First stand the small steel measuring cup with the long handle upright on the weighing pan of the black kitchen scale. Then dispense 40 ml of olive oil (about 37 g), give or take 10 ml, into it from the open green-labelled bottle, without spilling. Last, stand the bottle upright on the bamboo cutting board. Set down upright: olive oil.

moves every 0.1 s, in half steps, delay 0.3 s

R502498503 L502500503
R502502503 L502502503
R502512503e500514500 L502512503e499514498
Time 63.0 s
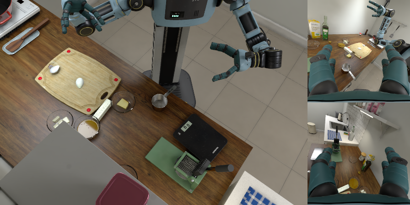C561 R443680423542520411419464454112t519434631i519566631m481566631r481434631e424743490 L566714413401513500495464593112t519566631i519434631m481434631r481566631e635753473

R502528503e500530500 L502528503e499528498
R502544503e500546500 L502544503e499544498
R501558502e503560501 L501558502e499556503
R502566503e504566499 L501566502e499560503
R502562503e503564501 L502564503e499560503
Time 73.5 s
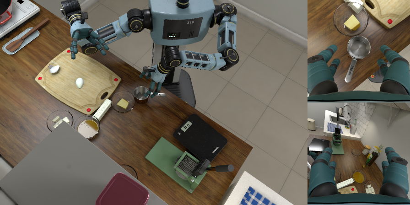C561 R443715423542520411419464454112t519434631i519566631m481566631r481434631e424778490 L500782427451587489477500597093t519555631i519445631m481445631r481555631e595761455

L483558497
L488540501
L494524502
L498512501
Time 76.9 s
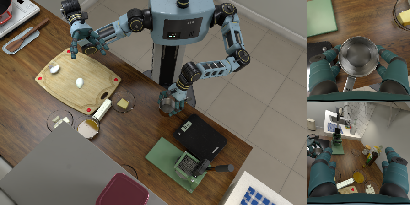C561 R443715423542520411419464454112t519434631i519566631m481566631r481434631e424778490 L530786398462587467433500574066t519541631i519459631m481459631r481539631e613761455

L607498422500456500500e518496505
L605500423499456498500e512492504
L598504428499460498500e506490501
L589510435499464498500e500492500
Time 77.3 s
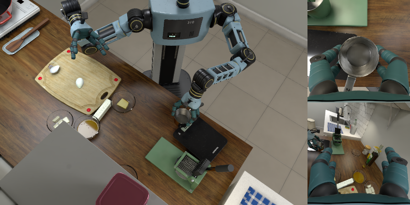C561 R443715423542520411419464454112t519434631i519566631m481566631r481434631e424778490 L545785386470587460419499559066t519541631i519459631m481459631r481539631e617760456

L573516448497470499500e499498498
L556518462497478499500e496504498
L536518478497486499500e496508498
L519516489500492500500e496508501
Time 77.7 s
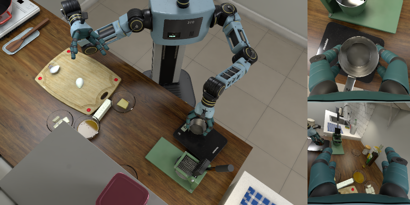C561 R443715423542520411419464454112t519434631i519566631m481566631r481434631e424778490 L562787373481587454407500537066t519541631i519459631m481459631r481539631e618759456

L509510496500496500500e498502501
hold
hold
hold
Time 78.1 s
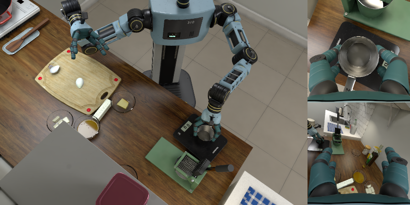C561 R443715423542520411419464454112t519434631i519566631m481566631r481434631e424778490 L568790368485587452404500530066t519541631i519459631m481459631r481539631e618760456

hold
L499502503
L499506503
L501512504
L502514503
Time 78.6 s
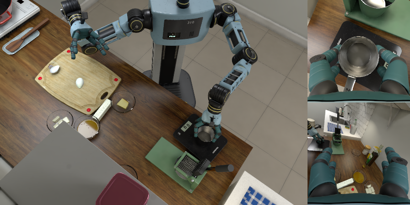C561 R443715423542520411419464454112t519434631i519566631m481566631r481434631e424778490 L568790368485587452404500529066t519541631i519459631m481459631r481539631e619760456

L502514503
L501512502t500493500i500511500m500511500r500490500
Lt500497500i500504500m500504500r500497500
Lt500501500i500499500m500499500r500501500
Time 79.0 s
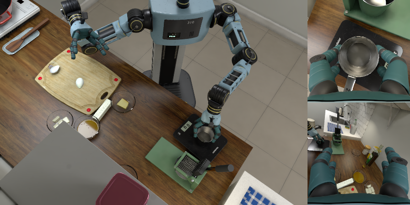C561 R443715423542520411419464454112t519434631i519566631m481566631r481434631e424778490 L568792368485587452404500529066t519541631i519459631m481459631r481539631e619761456

Lt500503500i500497500m500497500r500503500
L502498503t500505500i500495500m500495500r500505500
Lt500506500i500494500m500494500r500507500
Lt500504500i500496500m500496500r500505500
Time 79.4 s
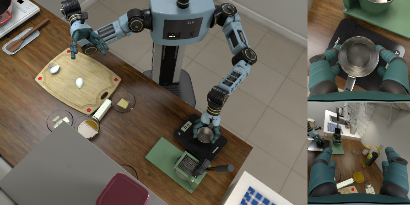C561 R443715423542520411419464454112t519434631i519566631m481566631r481434631e424778490 L568793368485587452404500529068t519542631i519458631m481458631r481541631e619761456

Lt500501500i500499500m500498500
R501500502t500505500i500495500m500495500r500505500 Lt500505500i500495500m500494500r500507500
R501502494500504500500 L502492503t500507500i500493500m500492500r500508500
R503508486501508497500t500505500 L503486505m500493500
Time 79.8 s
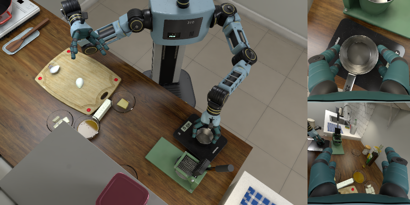C561 R443715423542520411419464454112t519434631i519566631m481566631r481434631e424778490 L568793368485587452404500529079t519548631i519453631m481453631r481546631e619761456

R505516468501514494500t500504500i500496500m500496500r500504500 L503472508
R507524449500522493500t500508502i500488503m500488503r500512503 L504462509
R505534426500530490500t500502500i500498500m500498500r500502500 L503448512
R506542409501538487500t500509501i500486502m500486502r500514502 L505438514
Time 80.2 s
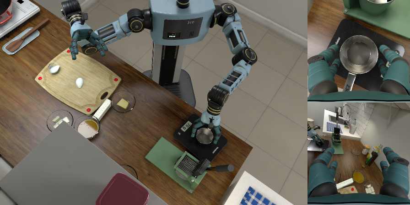C561 R443716422540520411418464455106t519439631i519561631m481561631r481439631e424779490 L568793368485587452404500529090t519554631i519447631m481447631r481553631e619761456

R507550396503544486500t500497499i500504499m500504499r500496499 L505436514
R508554391503548483500t500506501i500491501m500491501r500509501 L506442513
R508556388503548483500t500495499i500507498m500507498r500493498 L504454509
R510558387501548484500 L503468508
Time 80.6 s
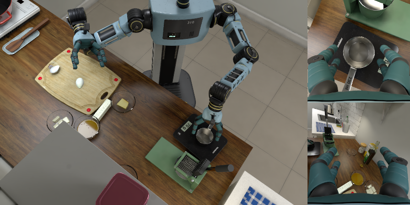C561 R443722409526519405409470470089t519447632i519552633m481552633r481448633e425782490 L568784370485587452404500529092t519555631i519446631m481446631r481554631e620757456

R511560388501548484500
R514566389501550484500
R509574392501550484500e499442450 L502496503
R504578396501550484500e532492415
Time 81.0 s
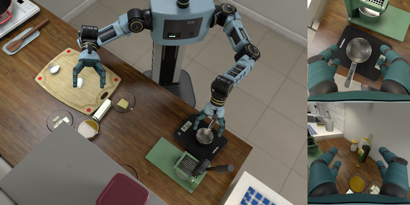C561 R443730393505520402403479491094t519444632i519554632m481554632r481446632e424779490 L569778371485587452404500529092t519555631i519446631m481446631r481554631e620754456

R507580396501550484500e567540386
R514580393501548484500e591554375
R521580396501548484500
R523576399503546486500
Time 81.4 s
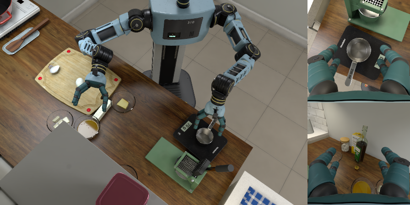C561 R444741375480523405402487517099t519442631i519558631m481558631r481442631e423771484 L569777371485587452404500529092t519555631i519446631m481446631r481554631e620754456

R522568412502542489500
R518556427500536490500
R513542448500526493500
R510528464501518494500
